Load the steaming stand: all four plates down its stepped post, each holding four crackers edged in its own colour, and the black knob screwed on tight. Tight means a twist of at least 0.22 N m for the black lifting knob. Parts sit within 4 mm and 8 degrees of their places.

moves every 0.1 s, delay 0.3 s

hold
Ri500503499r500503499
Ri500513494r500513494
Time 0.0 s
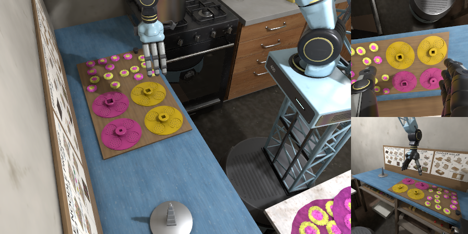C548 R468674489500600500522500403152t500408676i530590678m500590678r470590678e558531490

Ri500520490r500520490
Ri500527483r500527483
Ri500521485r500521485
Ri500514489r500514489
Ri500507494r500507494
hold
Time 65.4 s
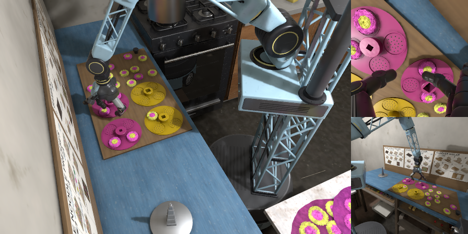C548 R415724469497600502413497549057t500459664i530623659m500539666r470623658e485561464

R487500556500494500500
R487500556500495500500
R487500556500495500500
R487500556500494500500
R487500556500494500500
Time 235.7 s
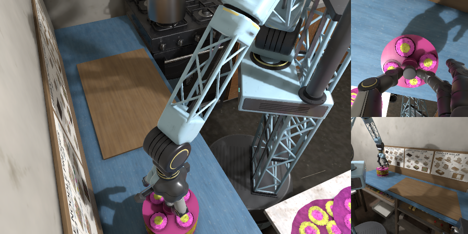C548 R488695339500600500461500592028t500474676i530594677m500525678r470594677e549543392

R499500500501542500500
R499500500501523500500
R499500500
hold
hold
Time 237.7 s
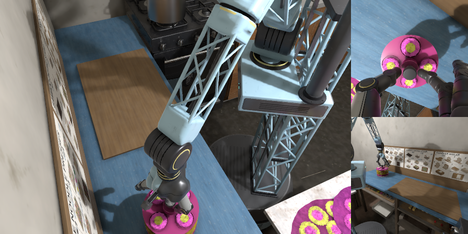C548 R488695338500600500414500550038t500468676i530611668m500529678r470611668e540542399

R500500501500449499500i500505496
R500500501500448499500i500503497
R500499501500448500500
R500500501500449500500i500505496r500501500
R500500501500449499500i500507494
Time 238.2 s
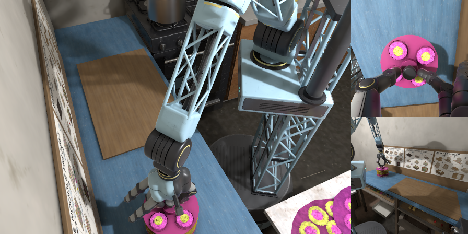C548 R488695338500600500413500451038t500468676i530619662m500530678r470624657e530542406

R500500501500449499500
R499500501500449499500
R500500501500449500500i500503497
R499500500499449500500
R500500500500449499500
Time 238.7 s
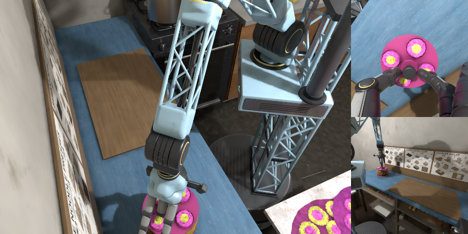C548 R488695339500600500488500401038t500468676i530623659m500529678r470625657e519544414

R500500500500449499500i500503497
R500500500500449500500
R500500500500450500500i500504496
R500500500500451500500
R499500500500451500500
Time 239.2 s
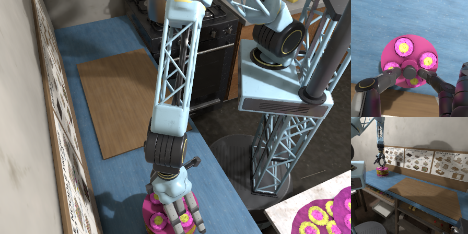C548 R488695339500600500573500432038t500468676i530622660m500530678r470625657e508549422

R500500500499451500500
R500500500500451499500i500503497
R500500500500451499500
R500500499500452500500
R500500500499453500500i500505496
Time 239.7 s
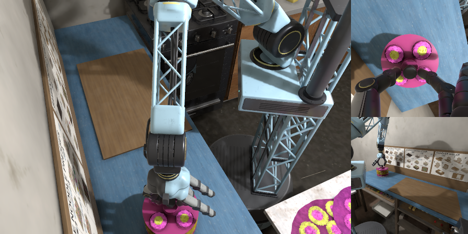C548 R487695339500600501599500516038t500468676i530622660m500530678r470625657e498555429

R501500500499456500500
R500500500500472500500i500503497
hold
hold
hold
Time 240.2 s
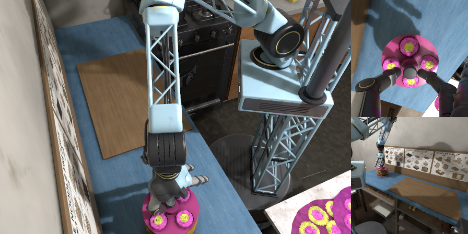C548 R487695338500600500562500578038t500468676i530625657m500530678r470625657e490562435

hold
R500500501500500500500
Rt500504500m500497500
R500500502500501500500t500505500m500495500
R501499502500505500500t500505500
R501499501500509500500t500505500m500495500
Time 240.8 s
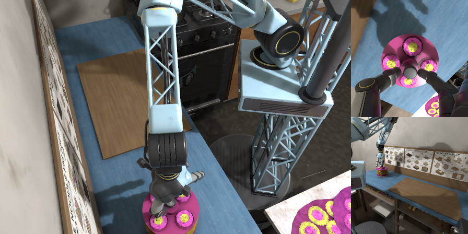C548 R487695338500600501560500580038t500468676i530625656m500529678r470625657e490562435

R501500501500519500500t500502499i500499501m500497499
R500500501500533500500t500505498i500495504m500494498r500497502
R500500500500544500500t500507497i500493506m500490496r500493506e514488490
R500500500500547500500t500508498i500493506m500490497r500493506
R500500500500548500500t500508498i500492506m500489497r500492506
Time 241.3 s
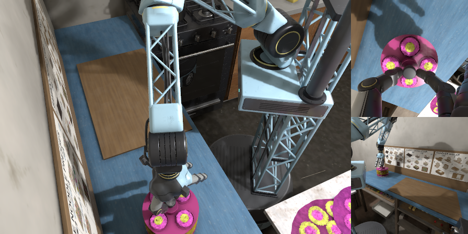C548 R488695339500600500580500560030t500472676i530624658m500525678r470624658e493559433

R500499500500549500500i500492506r500492506
R500499500500549500500i500492506r500492506
R500500500500549500500i500492505r500492505
R500500500500550500500i500492505r500492505
R500500500501550500500i500492505r500493504
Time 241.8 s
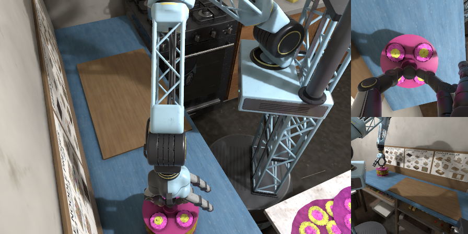C548 R488695339500600500597500476028t500473676i530612667m500525678r470612667e502552426

R500500500501550500500i500492505r500492504
R500500500500550500500
R500500501500551501500i500497501r500494503
R500500501500551500500r500495502
R500500500500552500500i500499500
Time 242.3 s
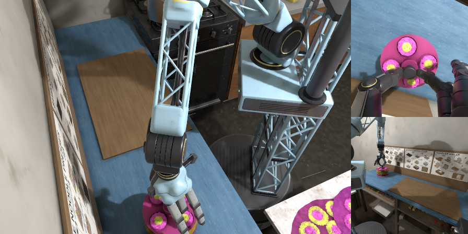C548 R488695339501600500541500409028t500473676i530600675m500524678r470600674e512547419

R499500501500552500500i500497501r500497501
R500500501501552500500
R500500501501552500500
R499500501500552500500
R500500501500552501500
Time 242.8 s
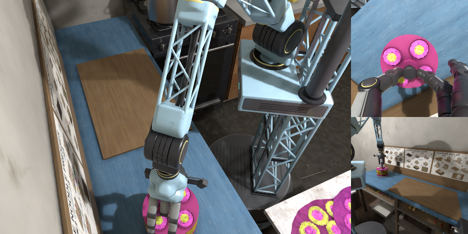C548 R488695339501600499449500414028t500473676i530596675m500525678r470595676e523543411

R500500501501552501500
R500500501501552500500
R499500501500552500500
R499500501500552500500
R500500501500552500500
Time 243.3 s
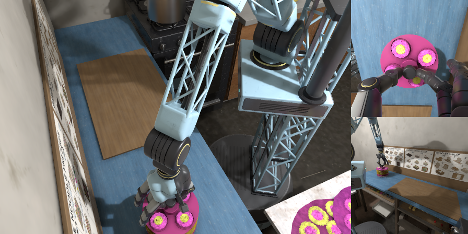C548 R488695339500600500400500491028t500473676i530596676m500524678r470594676e534542403

R500500501501552500500
R500500501501552501500
R500500501501552501500
R500500501500552501500
R500500501500552500500
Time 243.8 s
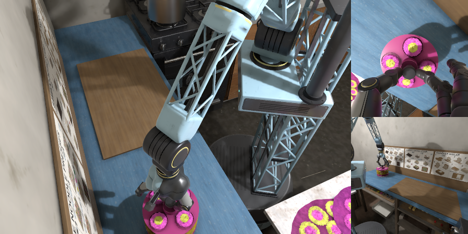C548 R487695339500600500428500570028t500472676i530596676m500524678r470594676e544542395

R500500501500552500500
R500500501501552500500
R500500501501544501500
R500500500500525501500
R500500501500508500500
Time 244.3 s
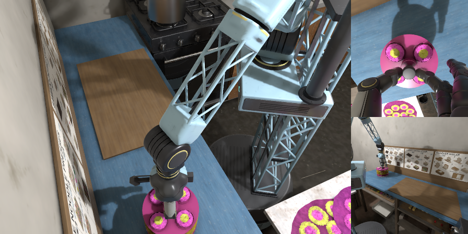C548 R488695339500600500515500599028t500472676i530596676m500524678r470594676e555545387

hold
hold
R500500501500497500500t500505498m500494498
R499500501500495500500t500501500m500499500
R500500501500488500500t500499500m500501500
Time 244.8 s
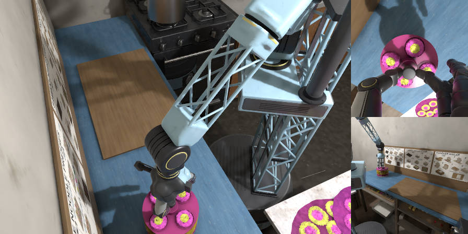C548 R488695339500600500546500589028t500473676i530596676m500524678r470594676e558546385

R500500500500480500500
R500500500500467500500t500499500m500501500
R500500500500455500500t500499500
R500500501500449500500t500496500m500504500
R500500501500448500500t500496500
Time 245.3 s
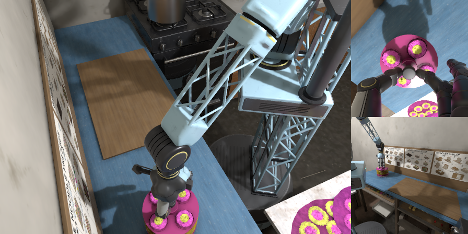C548 R487695339500600500525500597031t500471676i530596676m500525678r470594676e554545388

R500499500500448500500
R500499499499449499500t500499500i500508496r500509496
R500500500499448499500i500518490r500519490
R500500501500447500500t500501500i500520488r500520488
R501499500500446500500i500517488r500516489
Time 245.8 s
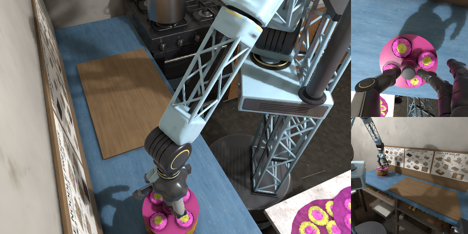C548 R487695339499600500438499578039t500467676i530596676m500529678r470595676e544542395

R501499500500446499500i500512491r500512490
R499500500500447499500i500508494r500509493
R499500500500449500500
R501500500499449500500i500501499r500503498
R501500501500449499500i500501499
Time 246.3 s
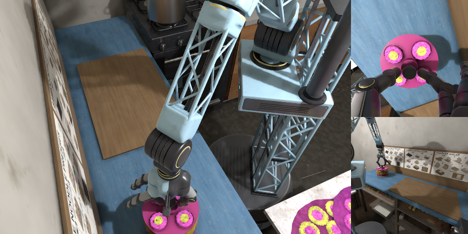C548 R487695339500600500400500492039t500468676i530622659m500529678r470620660e533542404

R500500501500449499500i500502498
R500500500500449499500
R500500500500449500500
R500500500500449500500i500503497
R500500500500449499500
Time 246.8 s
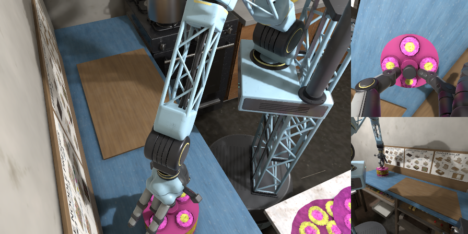C548 R488695339500600500448500415039t500468676i530623659m500529678r470625657e523543411

R500500500500449499500
R500500501499449500500
R501500501499449500500
R501499500500449500500
R500500500500450500500
